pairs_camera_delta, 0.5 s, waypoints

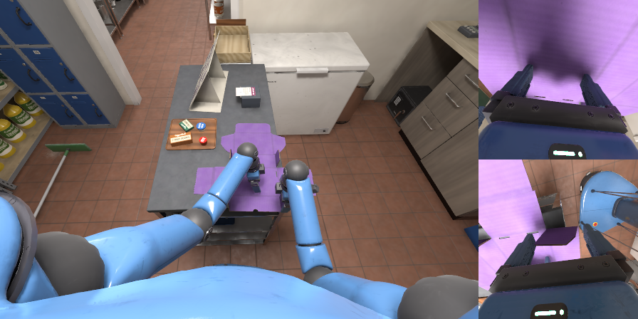R 182 160 829, 0 55 84, -2 84 -55, 94. L 83 95 921, 24 55 80, 4 -83 55, 94. Base. Camera 837, 0 -55 -83

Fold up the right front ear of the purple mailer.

R: position x=+2 y=-10 z=+7 rotation rx=-0.2 ry=+0.0 rz=+0.0 | L: position x=+0 y=+12 z=+13 rotation rx=-0.2 ry=+0.5 rz=+0.7 grip=+1 | base forward=+0 left=+0 turn_left=+0.0
